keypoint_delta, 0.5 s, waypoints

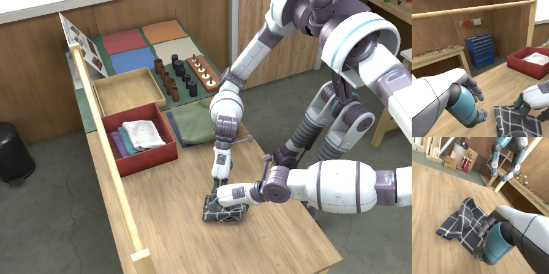R 20 1183 902, -2 100 -2, -30 -2 -95, 28, tips 22 34 153, 30 82 154, 6 82 154. L 25 1039 723, -15 94 32, 98 10 16, 25, tips 22 -37 152, 30 -80 154, 6 -85 154. Base. Camera 1221, -3 71 71, 100 4 0

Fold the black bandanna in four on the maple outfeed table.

R500507500501500504499500496t500500500i500500500m500500500 L498498497511500503495499502t499506501i500495501m500500500 B500500500
